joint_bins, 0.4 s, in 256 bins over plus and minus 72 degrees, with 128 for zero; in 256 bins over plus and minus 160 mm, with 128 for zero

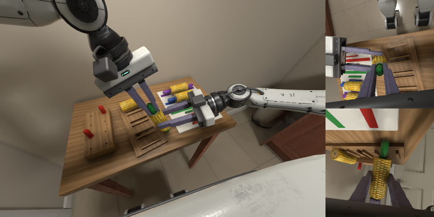R joints 74 75 -93 126 -33 29 100, 376 -78 93, 15 93 -34, -99 15 -1, 42. L joints 124 18 -108 101 130 -61 78, 381 -51 153, -5 -34 -94, -11 94 -33, 17. Torso joints 275. Base. Head -16 49. Camera 145 -21 422, 64 -18 -75, -27 -96 0

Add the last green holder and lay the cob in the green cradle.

128 128 128 128 128 128 128 78 128 128 128 128 128 128 128 69 128 128 128 128 128 128
